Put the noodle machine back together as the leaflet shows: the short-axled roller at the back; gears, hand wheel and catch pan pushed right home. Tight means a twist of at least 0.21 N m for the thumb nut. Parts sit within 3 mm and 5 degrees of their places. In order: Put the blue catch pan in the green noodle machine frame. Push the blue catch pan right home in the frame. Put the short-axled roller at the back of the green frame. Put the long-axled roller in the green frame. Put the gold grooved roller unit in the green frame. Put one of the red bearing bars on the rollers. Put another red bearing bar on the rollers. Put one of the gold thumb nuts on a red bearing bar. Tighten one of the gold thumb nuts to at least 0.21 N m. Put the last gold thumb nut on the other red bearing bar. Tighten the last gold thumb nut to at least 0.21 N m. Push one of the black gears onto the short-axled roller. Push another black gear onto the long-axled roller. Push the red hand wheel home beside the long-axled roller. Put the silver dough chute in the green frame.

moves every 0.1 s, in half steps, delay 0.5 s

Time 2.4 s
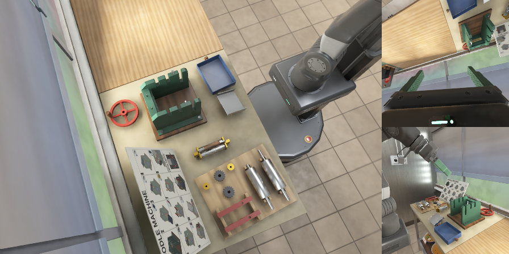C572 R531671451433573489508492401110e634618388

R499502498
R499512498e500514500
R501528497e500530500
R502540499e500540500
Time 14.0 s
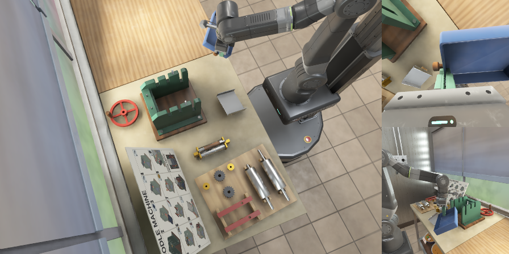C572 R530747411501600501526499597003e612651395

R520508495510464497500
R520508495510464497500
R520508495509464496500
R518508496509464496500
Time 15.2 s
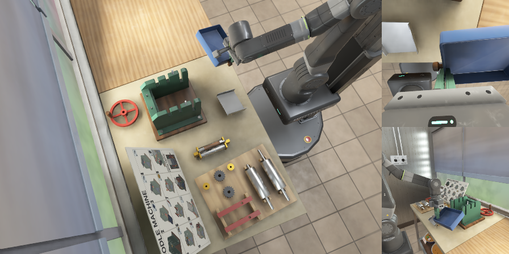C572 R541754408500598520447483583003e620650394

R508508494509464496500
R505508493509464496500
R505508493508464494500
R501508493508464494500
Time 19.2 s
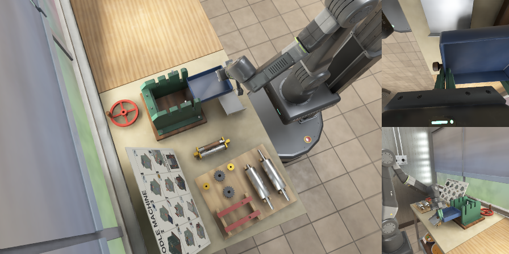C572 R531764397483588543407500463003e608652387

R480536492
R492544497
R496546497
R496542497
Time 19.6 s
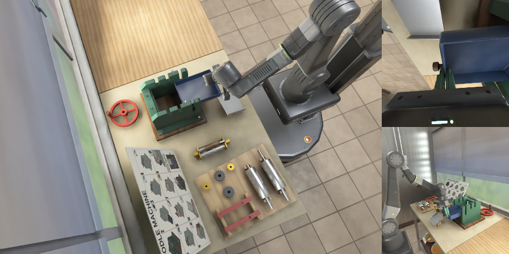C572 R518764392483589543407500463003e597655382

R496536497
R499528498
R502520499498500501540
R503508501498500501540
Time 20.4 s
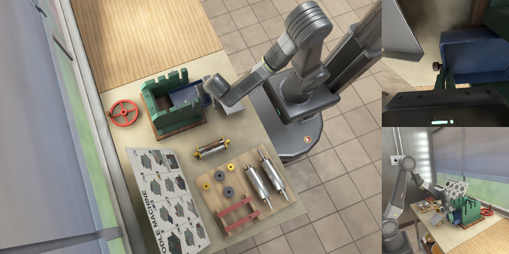C572 R511779390483588543407500463003e582661376

hold
hold
hold
hold
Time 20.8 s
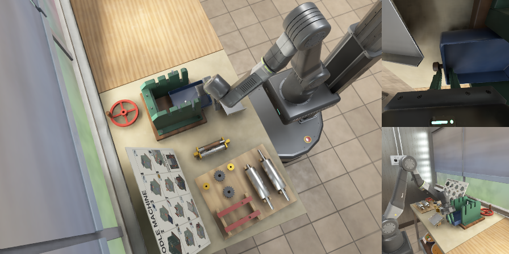C572 R511781390483588544407500463017e581662376

hold
hold
R509496487485498501500
R516492472470494503500
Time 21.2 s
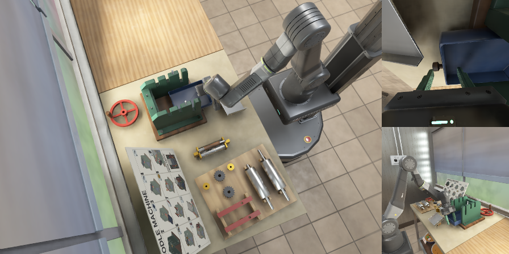C572 R511781389483588543407500463058e581662376

R517486467464492504500
R510488466467492505500
R491490473476494510500
R475492481485496516500
R467494483491496518500
R465494483491494518500
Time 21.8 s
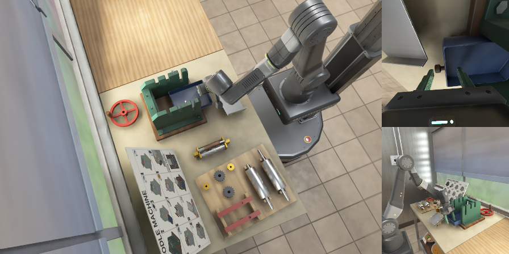C572 R513780386481593530408494461058e585660378

R464494484492494520500
R466494485493494519500
R472494487494496516500
R478496491494498512500
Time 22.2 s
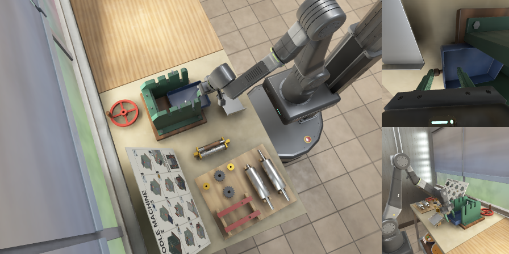C572 R510778380472595514411480459058e590657381

R489498496
R497498499499500503500
hold
hold
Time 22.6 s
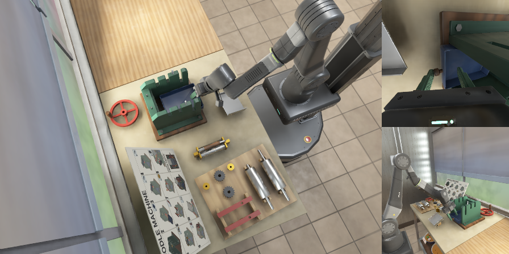C572 R502777377459591508416466457058e589658381

hold
R497500499
R492500497
R491500495
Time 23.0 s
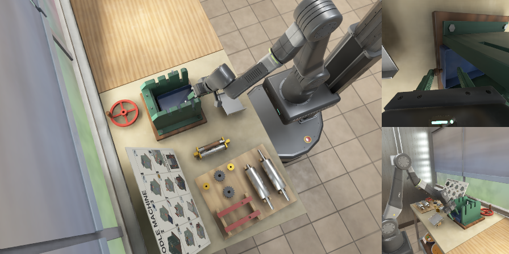C572 R500777376456589506418462457058e588658381

R491498495
R491498495
R491498495
R491500495500498500500
R488500497501498502500
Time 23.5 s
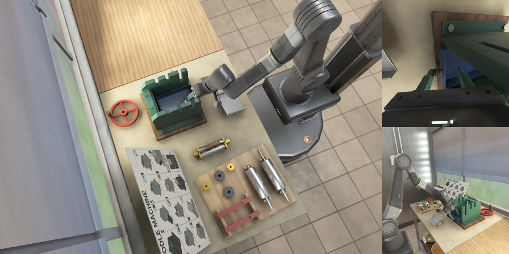C572 R499777376455589506418462457058e588658381

R488500497
R500500500498500501500
hold
hold
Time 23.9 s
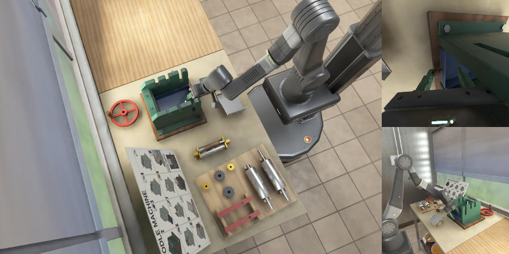C572 R498777375456589506418462457059e586659380

R498498501
hold
hold
R513466498500498504500
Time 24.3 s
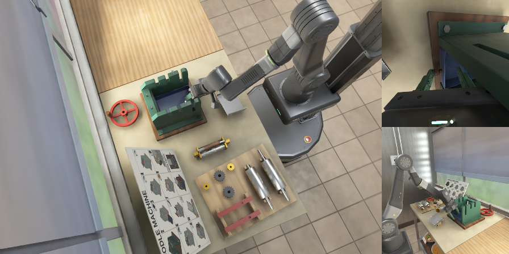C572 R498777375457590506417463457059e586659380

R527434496
R538412495498498501500
R535406494496498497500
R531398496496498497500
R531396490496498495500
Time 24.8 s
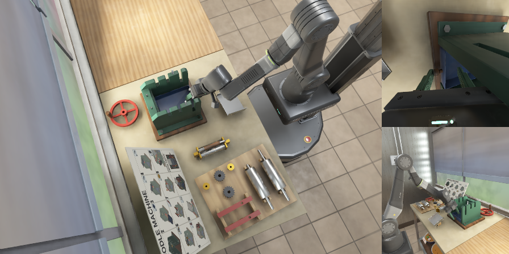C572 R498777375457590506417463457059e586659380

R528400471493496495500
R525412446492496493500
R518436418492496493500
R510462402492496493500
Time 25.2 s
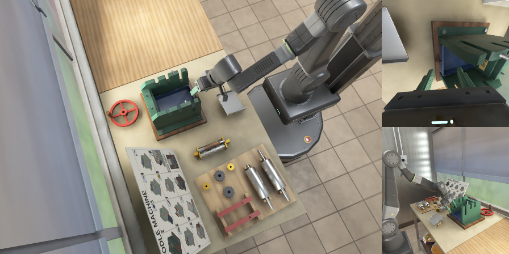C572 R504760374456589504419462457058e602653385

R505484409493496495500
R503496428494498496500
R501502446496498495500
R500504453496498495500
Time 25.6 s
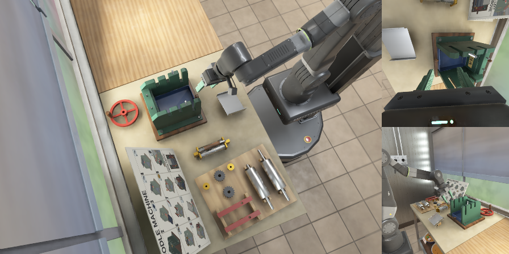C572 R510739367459591499418462456058e616651390

R504508436494498496500
R514514413494498496500
R525520399494496496500
R535526399494496496500
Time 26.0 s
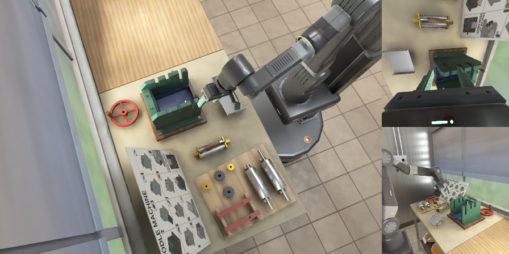C572 R511734349462592494418463456058e614651387

R550532407496498495500
R563536414496498497500
R574538422496498497500
R581540432
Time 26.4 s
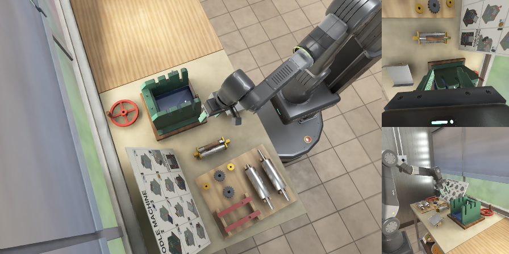C572 R513737332466593490417465456058e610652382

R585542441497500499500
R589542446
R591544449497498499500
R590544452
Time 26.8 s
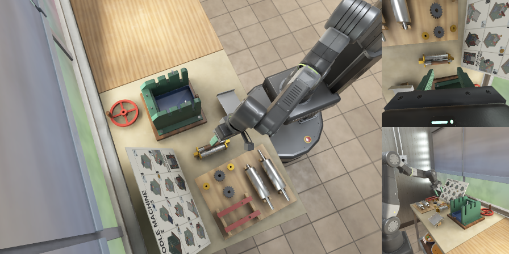C572 R523743314468594487417466456058e608653375

R591544454
R589544455
R572548461
R549550468
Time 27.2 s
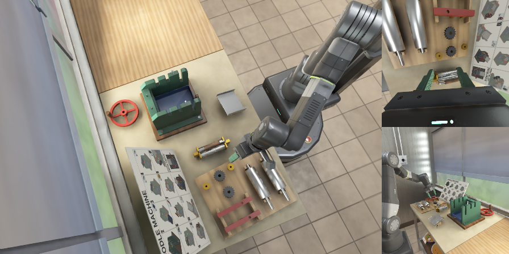C572 R543753299468594486417465456058e612654371

R520542481
R501528493
R496514500
hold
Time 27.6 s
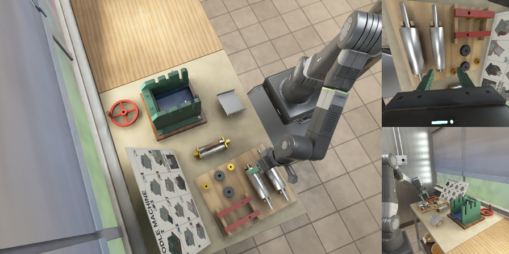C572 R562763289468594485417465456058e616655365

hold
hold
hold
hold
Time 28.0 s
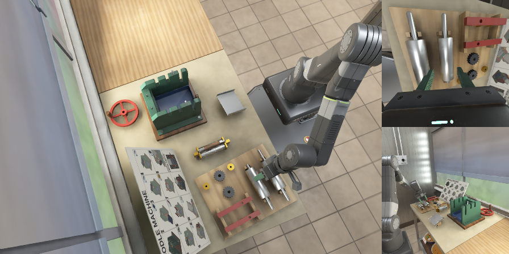C572 R566771285469594485417465456058e616657357

R499498503
hold
R499498503
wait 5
R498514486499500498500
R495528471498502496500
R493532472
R494528483499500498500
R494526492
